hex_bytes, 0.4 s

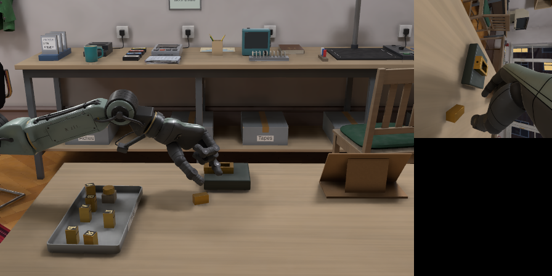R -2 485 1103, 57 67 -47, 64 0 77, 30, tips 19 22 149, 19 90 150, 8 52 89, -13 48 80. Base. Camera 550, 0 33 94, 100 1 0

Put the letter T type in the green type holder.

840767830A7F8AAA73C007FE80F800800800800800800800800800800800800800
